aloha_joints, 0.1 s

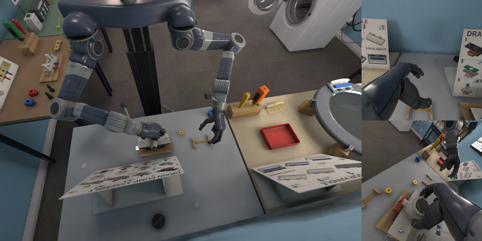R joints 30 60 -74 91 83 -76 -42, 433 -1 127, 1 0 -100, -8 100 -1, 68, tips 15 5 125, 24 88 125, 6 88 125, -10 41 65, -22 39 59. L joints 86 73 -101 111 60 -36 65, 491 254 151, 20 -57 -79, -94 -33 0, 66, tips 15 -6 124, 24 -87 125, 6 -87 125, -10 -40 66, -21 -39 60. Torso joints 584. Base. Camera 790 44 863, -49 13 -86, 21 98 3
[1.509, 1.280, -1.771, 1.943, 1.044, -0.626, 1.139, 0.69, 0.015, -0.006, 0.124, 0.024, -0.087, 0.125, 0.006, -0.087, 0.125, -0.010, -0.040, 0.066, -0.021, -0.039, 0.060, 0.519, 1.053, -1.293, 1.594, 1.452, -1.327, -0.725, 0.71, 0.015, 0.005, 0.125, 0.024, 0.088, 0.125, 0.006, 0.088, 0.125, -0.010, 0.041, 0.065, -0.022, 0.039, 0.059, 0.584, 0.000, 0.000, 0.000]

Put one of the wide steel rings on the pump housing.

[1.390, 1.379, -1.767, 1.857, 1.224, -0.613, 0.956, 0.69, 0.015, -0.006, 0.124, 0.024, -0.087, 0.125, 0.006, -0.087, 0.125, -0.010, -0.040, 0.066, -0.021, -0.039, 0.060, 0.524, 1.100, -1.279, 1.613, 1.487, -1.342, -0.689, 0.71, 0.015, 0.005, 0.125, 0.024, 0.089, 0.126, 0.006, 0.088, 0.125, -0.010, 0.040, 0.066, -0.022, 0.040, 0.059, 0.584, 0.000, 0.000, 0.000]
